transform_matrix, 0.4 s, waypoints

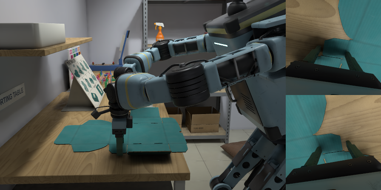R 552 -171 16, 1 8 -100, 1 -100 -8, 80. L 548 145 15, 1 -6 -100, 2 -100 6, 80. Base. Camera 476 1060 439, -1 -97 -25, -100 1 -1
right matrix: 1.000 0.009 0.011 0.552 0.008 -0.997 0.077 -0.171 0.012 -0.077 -0.997 0.016; gripper: 0.080
left matrix: 1.000 0.015 0.008 0.548 0.016 -0.998 -0.064 0.145 0.007 0.064 -0.998 0.015; gripper: 0.080
base: 0.000 0.000 0.000

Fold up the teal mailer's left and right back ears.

right matrix: 1.000 -0.001 0.003 0.552 -0.001 -0.997 0.083 -0.155 0.003 -0.083 -0.997 0.017
left matrix: 1.000 0.010 0.006 0.549 0.010 -0.997 -0.074 0.133 0.005 0.074 -0.997 0.016
